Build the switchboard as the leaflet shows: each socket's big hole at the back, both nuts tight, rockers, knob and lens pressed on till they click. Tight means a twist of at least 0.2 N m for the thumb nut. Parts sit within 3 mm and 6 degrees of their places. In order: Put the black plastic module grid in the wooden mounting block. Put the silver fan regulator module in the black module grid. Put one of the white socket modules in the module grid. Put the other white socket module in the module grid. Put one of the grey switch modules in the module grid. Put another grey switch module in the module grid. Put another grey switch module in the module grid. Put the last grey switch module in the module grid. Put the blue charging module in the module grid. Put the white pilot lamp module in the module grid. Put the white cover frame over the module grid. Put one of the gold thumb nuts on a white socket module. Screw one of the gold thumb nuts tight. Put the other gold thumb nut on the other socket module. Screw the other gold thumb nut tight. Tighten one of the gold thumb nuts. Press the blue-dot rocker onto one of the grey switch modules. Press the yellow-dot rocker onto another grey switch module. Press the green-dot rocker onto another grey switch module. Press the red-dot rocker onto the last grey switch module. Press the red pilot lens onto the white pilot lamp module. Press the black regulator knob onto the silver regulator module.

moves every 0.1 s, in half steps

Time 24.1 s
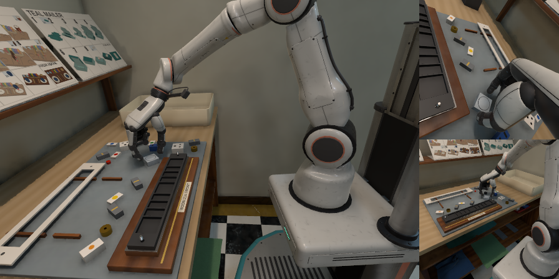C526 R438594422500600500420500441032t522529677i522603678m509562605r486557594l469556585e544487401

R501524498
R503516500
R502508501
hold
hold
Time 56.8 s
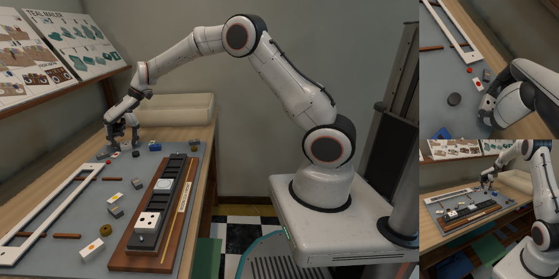C526 R405597449500600500407500463023t521535677i522595678m509562603r486557592l470556583e520505417

R501484498t501519495i502482495m500500495r500500496l501501496
R503478500t501520495m500500495r500500496l501501496
R503472500m500500496r500500496l501501496
R501466498m500500496r500501496l500501497
R501456498t502519496m500500496r500501496l500501497
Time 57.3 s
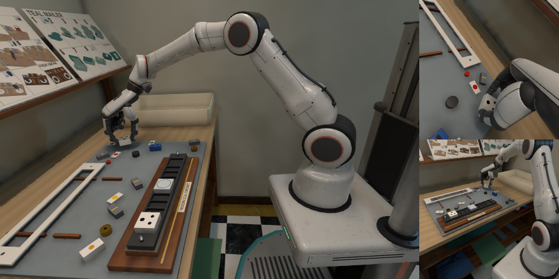C526 R406590449500600500407500463022t521536676i521595678m509562596r486558585l470557577e521503416

R504448498500502500500m500500496r499501496l500501497
R513446490500512500500m500500496r499501496l500501497
R522450482500522500500
R529464472500530500500m500501497r500502498l500501498
R533484470500534500500
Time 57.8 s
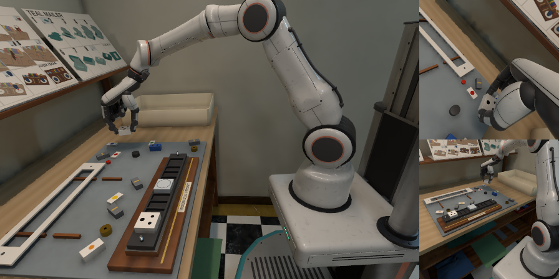C526 R410579445499600499402499481022t521536676i521595678m509563590r486559580l469559573e530495410

R536494470500534500500
R536496470501536498500m500501499r499502499
R536496470501536498500
R535498469501536498500
R537498468501536498500
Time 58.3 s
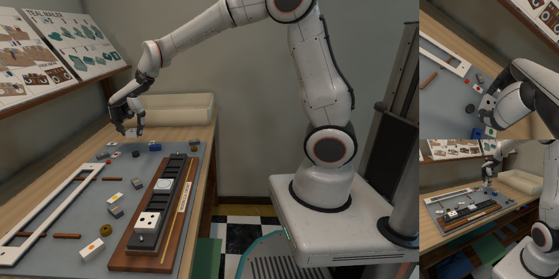C526 R420579437499600499401499516022t521536676i521595678m509564589r485561579l469559572e543486399

R535498469501536498500
R535498469501536498500
R535498469501536498500
R536498470501536498500
R536498470501536496500
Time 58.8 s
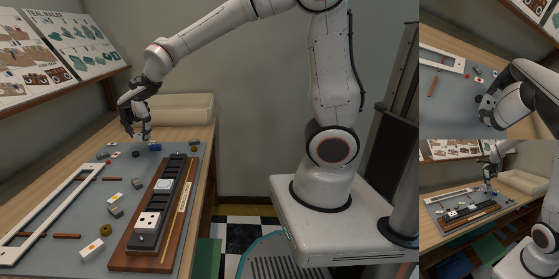C526 R429579429499600499413499549022t521536676i521595678m509564589r485561579l469559572e555482391

R536498470501536496500
R533498470502536497500
R533500470502536497500
R535500472500538497500
R535498472500536497500
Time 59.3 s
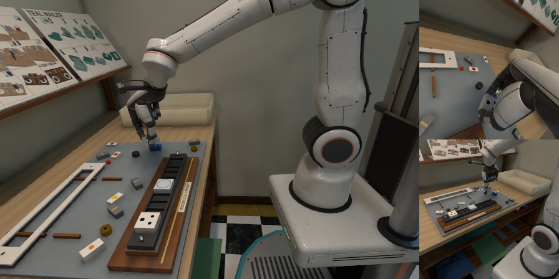C526 R439579421498600499435500576022t521536676i521595678m509564589r485561579l469559572e562481387

R536500470501536496500
R535500472501536496500
R535500472500538497500
R535500472500538497500
R535500469501536496500
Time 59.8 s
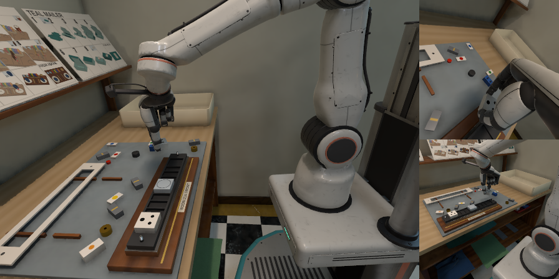C526 R448578413498600500465499594022t521536676i521595678m509564589r485561579l469559572e564481385

R535500469499536494500
R535500472498538496500
R535500472498538496500
R533502470498536496500
R531508473498532496500
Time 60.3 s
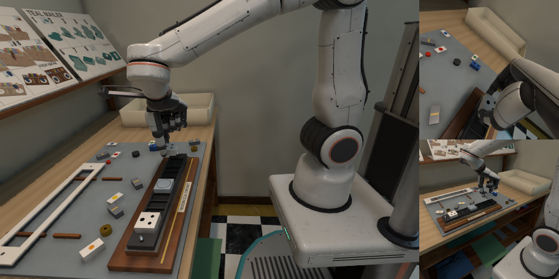C526 R457579405498600500499500600022t521536676i521595678m509564589r485561579l469559572e561481384

R526516480499526494500
R514524488498516496500t500519495
R505528497
R503520500
hold
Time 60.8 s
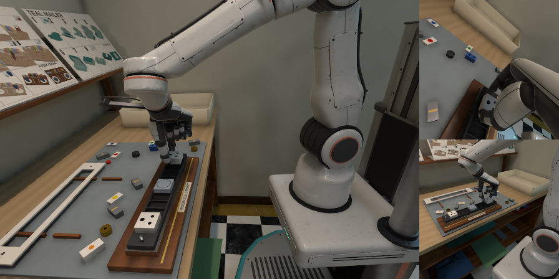C526 R460585403500600500508500600022t520536676i521595678m509564589r485561579l469559572e557482383

hold
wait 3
R503500502
R502500504
hold
hold
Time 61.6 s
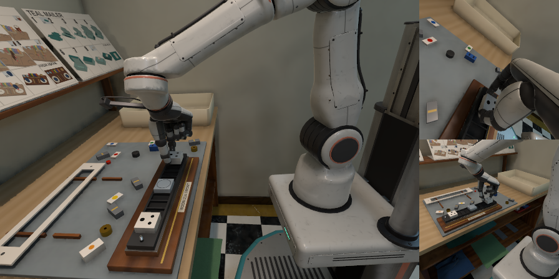C526 R460585403500600499508501600022t520536676i521595678m509564589r485561579l469559572e557482383

hold
R499502502500502497500
R496504505499504494500
R498506506
R500506503
R503504500t502519496
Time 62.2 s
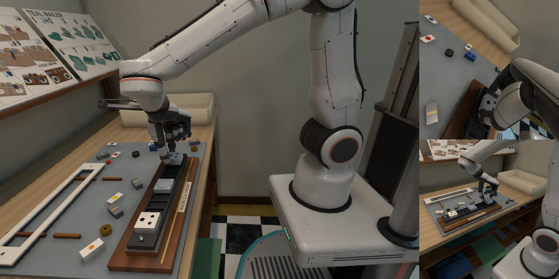C526 R460586404503600499510501599022t520536676i521595678m509564589r485561579l469559572e555482383

R501504498
R500506500
R502506501
R502502501
hold
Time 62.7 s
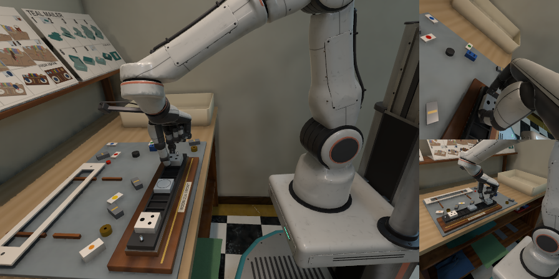C526 R460587404503600499510500600023t521536676i521595678m509564589r485561579l469559572e554482383

hold
Rt501510498i501491498
Rt500499500i500499500
Ri500501500
Rt500499500i500502500
Rt500499500i500503500
Rt500498500i500503500
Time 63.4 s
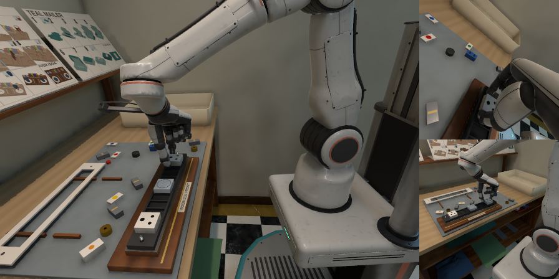C526 R460587404503600499510500600026t520533677i521596678m509564589r485561579l469559572e554482383

Rt501495500i500508500m500499506r500497504l501498504
Rt501496500i500509501m500499508r501496505l500498504
Rt500499500i500508501m500499508r500498509l501497508
Ri500506501m500500509r500499507l500499505
R502490501t500501500i500506501m500500508r500500506l500500504
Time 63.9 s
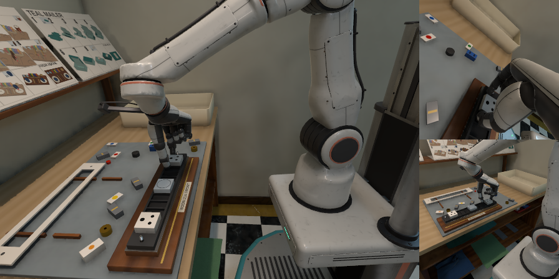C526 R460587404503600499510500599032t521529677i521602678m509562599r486558589l469556580e554482383

R500472503i500507501m500500503l501500502
R492460497500492500500i500500499m499500502r500500503l501500502
R477460487500480500500i500496499m499500502l501500502
R465474480500470500500i500496500m500500502r500500502l500500502
R460488476500466503500
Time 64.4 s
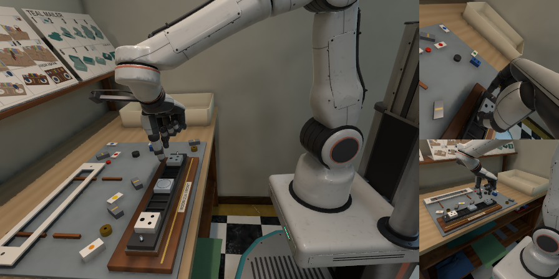C526 R455579401503600500497500600033t521530677i521605678m509562605r486557593l469556584e556482383

R460498476500464503500l501499501
R460498476499464502500
R457500477498464503500
R457500477499464504500
R460502476499464504500
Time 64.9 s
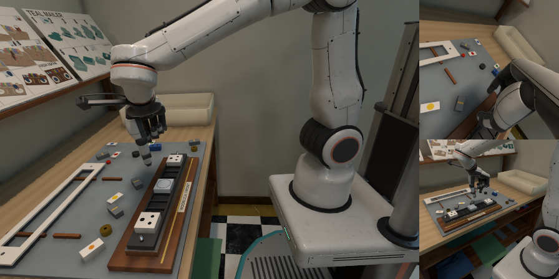C526 R443579395502600501464500593032t521530677i521604678m509562605r486557594l470555584e556482382

R460508476499464504500
R465522480498468503500
R474540485498476503500
R486548492499486504500
R495548496
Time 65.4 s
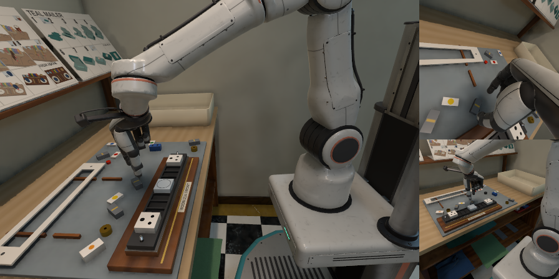C526 R435587390501600501441500581032t521530677i521604678m509562605r486557594l470555584e552483382

R501534498
hold
R503502502
hold
hold
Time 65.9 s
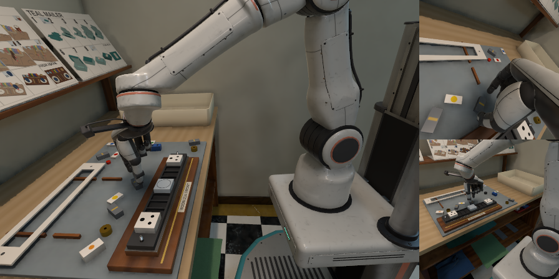C526 R435591390500600500441500581032t521530677i521604678m509562605r486557594l470555584e551483381

R502510501
R502524501497500500500
R502528501
R502524501500500500500
R503518500
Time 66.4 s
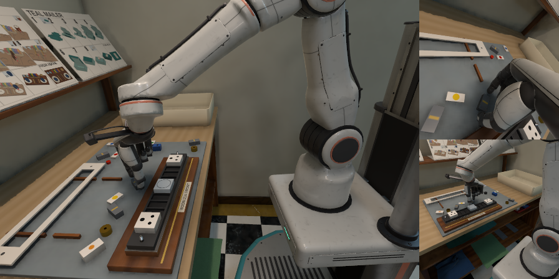C526 R435596390500600499441501581032t521530677i521604678m509562605r486557594l470555584e548484381

R503512500
R502504501
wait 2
Rt500505500i500494500
hold
Rt500505500i500494500
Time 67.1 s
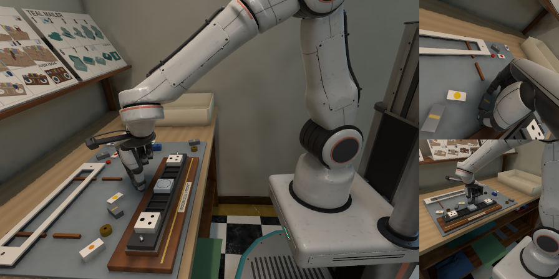C526 R435598390500600500441500581028t521532677i522601678m509562605r486557594l470555584e548484381

Rt500504500i500494500
Rt500504500i500493500
Rt500502500i500495499
Rt501509498i501489497m500500497r500500497l500501498
Rt501517496i502483495m500499495r500500496l501500496
R500498500t501519495i502482495m500500495r500500496l501501496
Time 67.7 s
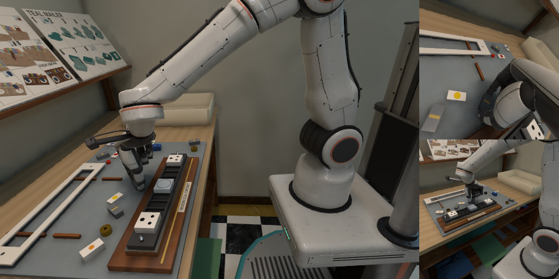C526 R435598390500600500441500581022t521536677i522596678m509562602r486557592l470556582e548484381

R500492500t501520495i502481495m500500495r500500496l501501496
R502486501t502520495m500500496r500500496l501501496
R502482501i503481495m500500496r500500496l500501497
R502478501t502519495m500500496r500501496l500501497
R502472501m500500496r500501496l500501497
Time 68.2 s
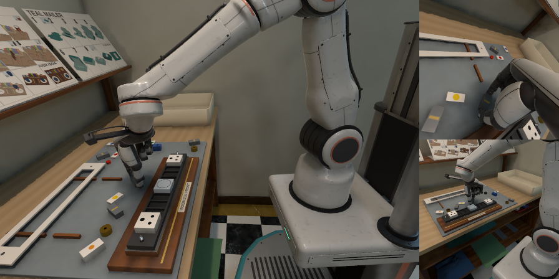C526 R435595390500600500441500581021t521536676i522596678m509562595r486557585l470558576e549484381

R502462501m500500496r499501496l500501497
R502454501
R505446494500496500500m500501497r499502498l500501498
R514440483500488500500
R526450470500478500500
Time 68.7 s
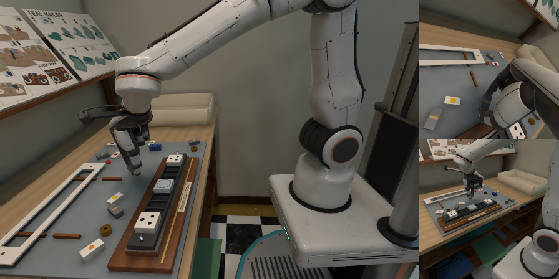C526 R435584389500600500439500579022t521536676i522595678m509563590r486559581l469559573e556482382

R533474458500468500500m500501499r500502498
R538492451498464499500
R538498451498464499500
R538498451500464500500
R538498451498464499500
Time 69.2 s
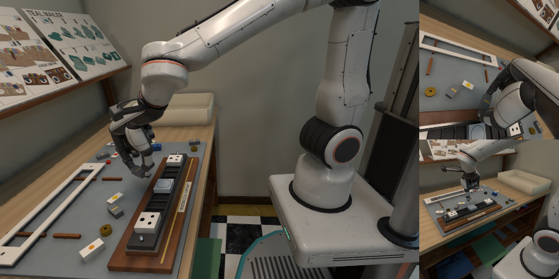C526 R445579375500600501416499554022t521536676i522595678m509564589r486561579l469559572e571481385

R537498450498464499500
R537500450497464500500
R538500451497462500500
R538500451498462499500
R533504455498468499500
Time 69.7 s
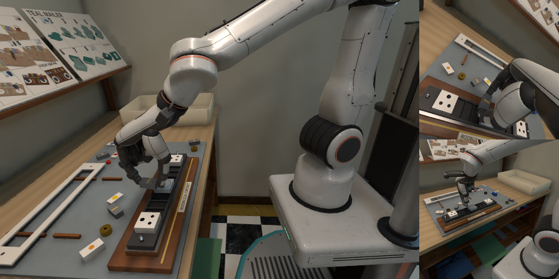C526 R456579361500600501402499522022t521536676i522595678m509564589r486561579l469559572e583481388

R526516464496474499500
R517526478496482499500
R509532492
R501526498
R500514500
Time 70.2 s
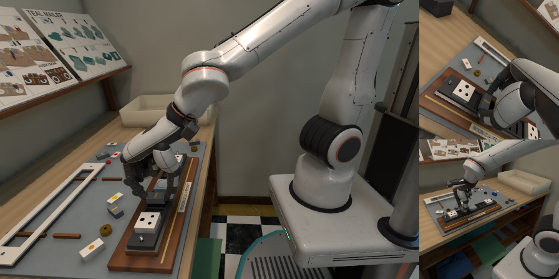C526 R460585356500600500400500508022t521536676i522595678m509564589r486561579l469559572e584481389

R502502501
hold
hold
R498502503
R496506505501500498500
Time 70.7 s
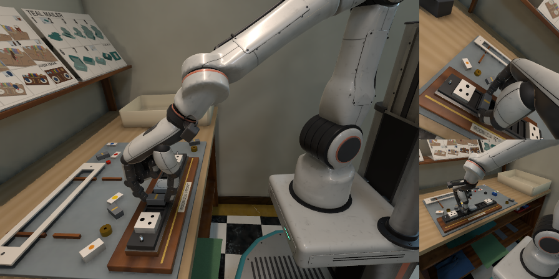C526 R460586356500600500400500508022t521536676i522595678m509564589r486561579l469559572e583481388

R498506503
R502506501
R502506501
R502506501
hold
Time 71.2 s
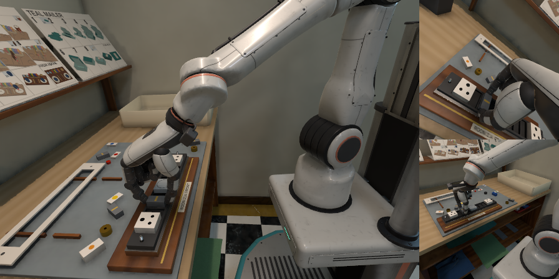C526 R459588356501600500400501508022t522536676i522595678m509564589r486561579l469559572e582481388

R502502501
hold
hold
Rt501515497i502486497
Rt500505499i500495499
Rt500499500i500501500
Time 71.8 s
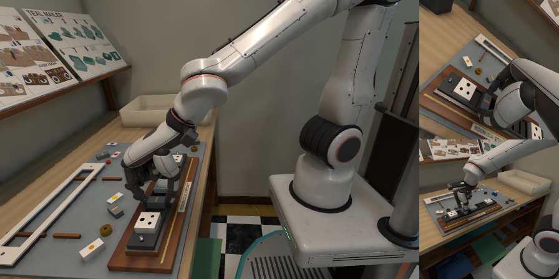C526 R459588356501600500400501508023t521535676i521596678m509564589r486561579l469559572e582481388

Rt500499500i500501500
Rt500498500i500502500
Rt500498500i500502500
Rt500495500i500506500m500499503r500499502l500499502
Rt500496500m500499508
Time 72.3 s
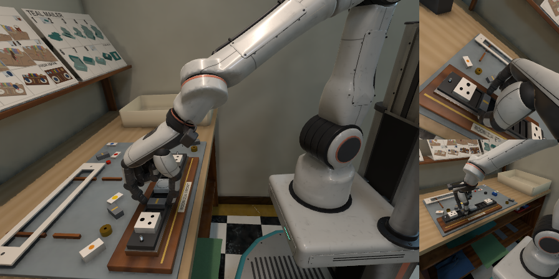C526 R459588356501600500400501508031t521531677i521602678m509563591r486560581l469559573e582481388

Rm500497510r500497508l501497507
Rm499499510r500498505l501498505
R499496502m499500508r500499503l501497505
R500478500r500498505l501498504
R496460502500502500500
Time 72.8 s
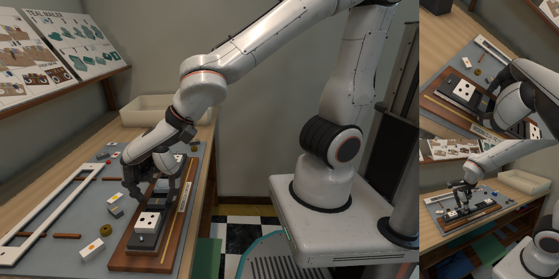C526 R459585356501600500400501509032t521529676i522604678m509561604r486556589l470554581e583481388

R476454504500514500500m500500502r500499504l501500502
R455466508500526500500r500500503l501501502
R441482507500532500500r500501502l500501502
R435494508500536500500r500501502
R435500508502538501500
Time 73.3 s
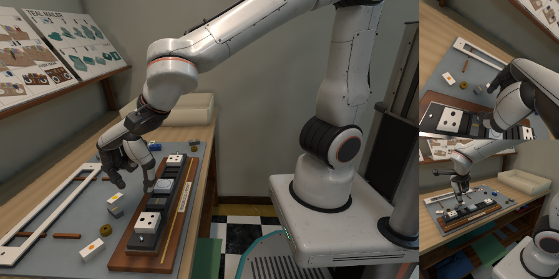C526 R447579358501600499405501532032t521529676i522604678m509561605r486557593l470555584e572481385

R437502509502538501500
R434504509502538501500
R437512509502536501500
R449530506502530501500
R465548506502520501500
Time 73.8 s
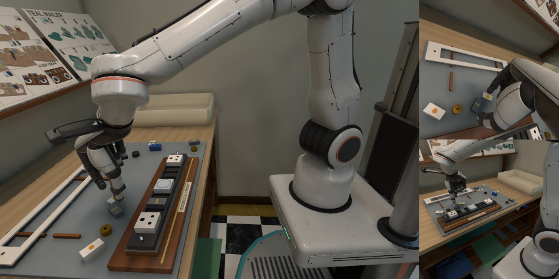C526 R431582360501600499421501561032t521529676i522604678m509561605r486557594l470555584e551483378

R483552505503510502500
R496544502
R503524500500500503500
hold
hold
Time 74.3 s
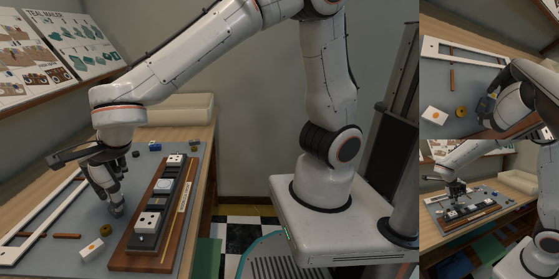C526 R428591360500600500424500565032t521529676i522604678m509561605r486557594l470555584e546485375

R502498501
R502502501
R502512501
R502522501
R502526501
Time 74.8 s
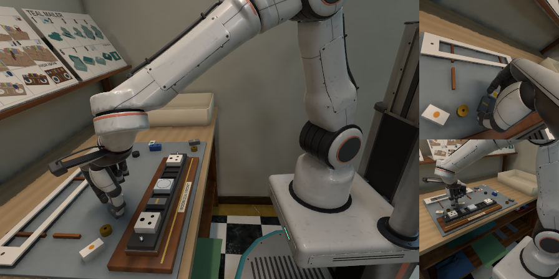C526 R428595360500600500424500565032t521529676i522604678m509561605r486557594l470555584e545485375

R502524501
R502518501
R502512501
hold
hold
hold
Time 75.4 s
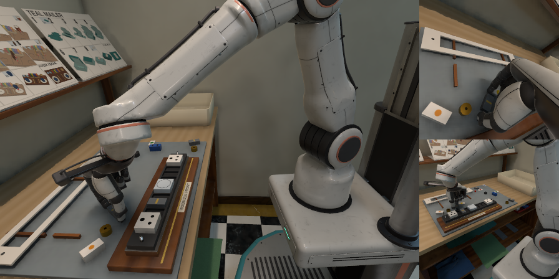C526 R428599360500600500424500565032t521529676i522604678m509561605r486557594l470555584e543486374

Rt500505500i500494500
hold
Rt500504500i500494499
Rt500504500i500493499
hold
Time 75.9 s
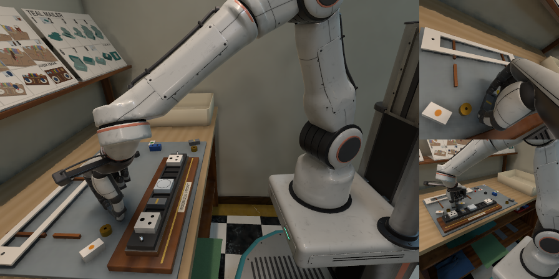C526 R428599360500600500424500565023t521535677i522597678m509561605r486557594l470555584e543486374

Rt500499500i499500500
Rt501506499i501494499m500501498r500500498l501501499
Rt501514497i502487497m500500495r500500496l501501496
Rt501518496i502483496r500500496
Rm500500495r500500496l501501496
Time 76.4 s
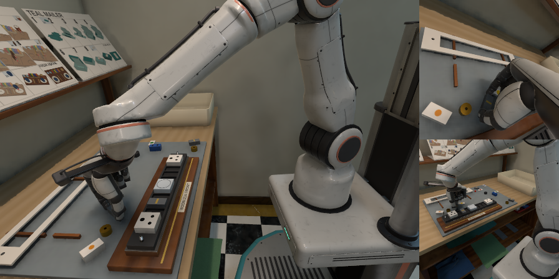C526 R428599360500600500424500565021t521536676i522596678m509561601r486557590l470556580e543486374

R502496501t502518496i502482496m500500495r500500496l501501497
R502492501m500500496r500500496l501501497
R502488501m500500496r500501496l500501497
R502486501m500500496r500501496l500500497
R502480501m500500496r499501496l500501497
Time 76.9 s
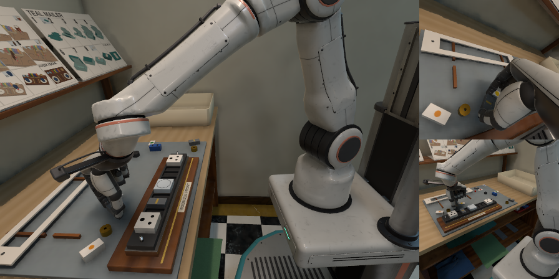C526 R428596360500600500424500565021t521536676i522596678m509562593r486558583l470558575e544486375

R503474502m500501496r499501497l500501497
R503468502
R502462501m500502498r500502498l500501498
R506450499500498500500
R511440496500494500500
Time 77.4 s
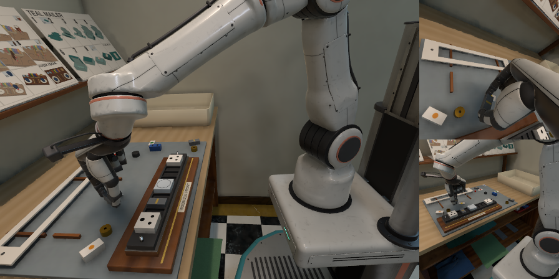C526 R429586360500600500423500564022t521536676i522596678m509564589r486560580l469559572e548484376

R525444491500486500500r499502499
R544464486500474500500
R556484480498468499500
R560494479498466499500
R561498477500466500500
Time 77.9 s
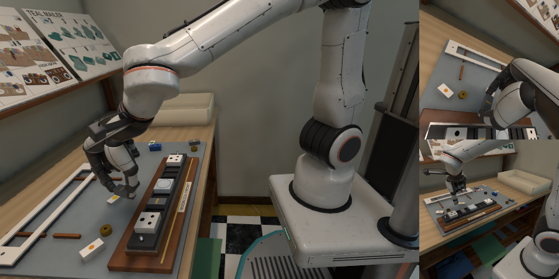C526 R442579355500600500409499542022t521536676i522596678m509564589r485561579l469560572e563481381

R561498477500466500500
R560498479498466499500
R557498479497466498500
R550504481497470498500
R540516485498478499500
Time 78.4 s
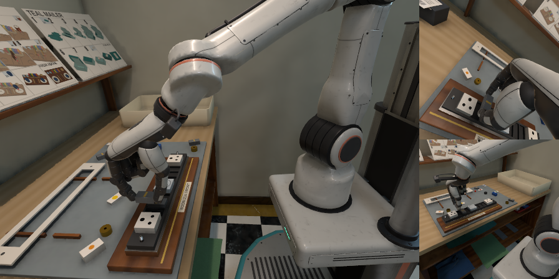C526 R457580349499600500401499512022t521536676i522596678m509564589r485561579l469560572e579481388

R525528491498486499500
R511530499
R503524502
hold
R500502500
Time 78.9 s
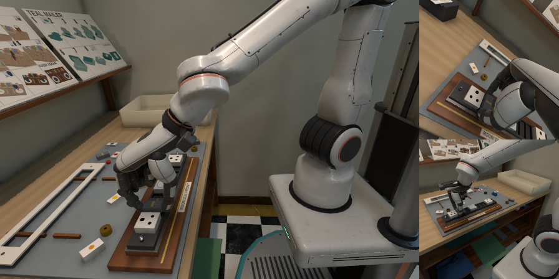C526 R459585348500600500400500508022t521536676i522596678m509564589r485561579l469560572e580481388

hold
hold
R502502501500502500500
R500506500
R499508502500502500500
R500506503
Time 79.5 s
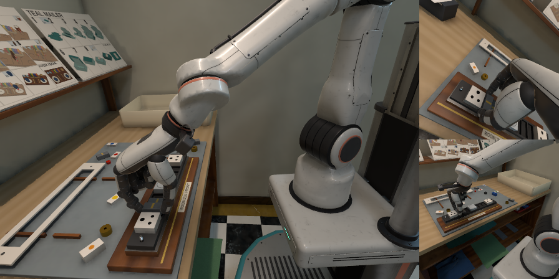C526 R459587348500600500400500510022t521536676i522596678m509564589r485561579l469560572e579481388

R502504501
R500504500
R500504500
R500504503
hold
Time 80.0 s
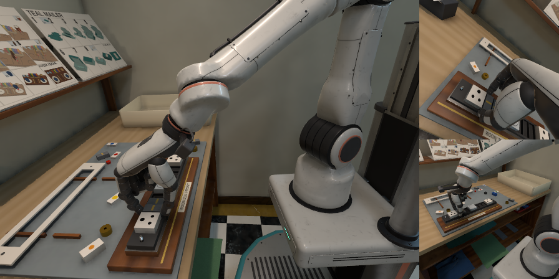C526 R459588348500600500400500510022t521536676i522596678m509564589r485561579l469560572e578481388

hold
Rt501514497i501487497
Rt500505499i500496499
Rt500499500i500501500
Rt500499500
Rt500498500i500502500
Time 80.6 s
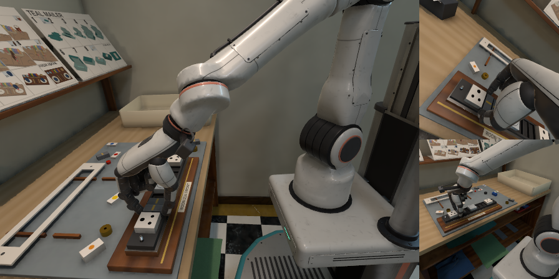C526 R459588348500600500400500510025t521534677i522597678m509564589r485561579l469560572e579481388

Rt500498500i500502500
Rt500495500i500506500m500499502r500499502l500499502
Ri500507500m500499508
Rm500497510r500497508l500499506
Ri500501500m500499510r500498505l501497509
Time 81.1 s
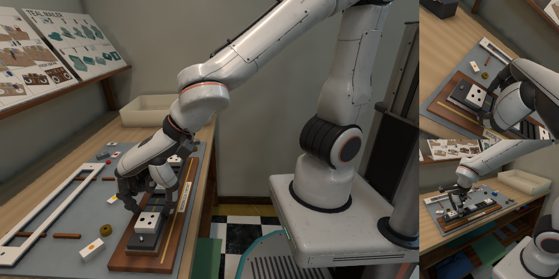C526 R459588348500600500400500510033t521529677i522605678m509562597r486559583l468558575e578481388

R500494500m500500507r501496506
R500478500m500501505r501498505l501500502
R502460507l501500503
R507456536500496500500r500500503
R511462567500492500500m500500501r499501502
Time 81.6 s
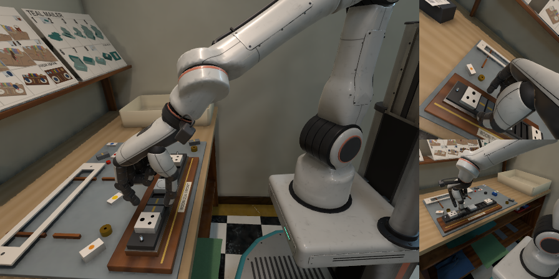C526 R459582351500600500400500509033t521529677i522604678m509562605r487556592l470556584e583481389

R514478592500492500500r499501502
R516492606500492500500
R517500608500490500500
R517498605503490500500
R516498606503490500500
